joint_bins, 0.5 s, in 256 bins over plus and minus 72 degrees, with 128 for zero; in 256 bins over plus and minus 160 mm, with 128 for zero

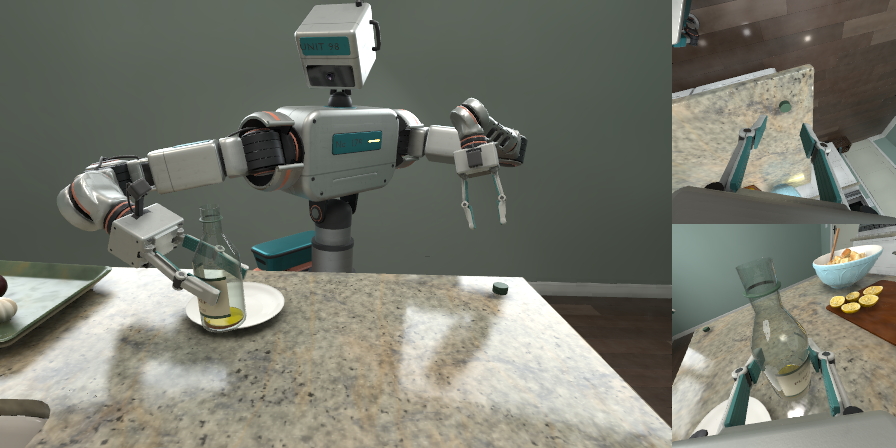R joints 110 124 -102 107 -62 61 -73, 415 -619 156, 81 43 -40, 44 -89 -6, 70. L joints 88 24 -70 116 -148 116 159, 529 34 154, 41 -22 -88, 87 39 31, 58. Torso joints 288. Camera 964 -919 444, -67 67 -30, 70 71 2

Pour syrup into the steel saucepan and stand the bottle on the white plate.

123 137 126 134 128 162 86 106 128 128 128 128 128 128 128 103 128
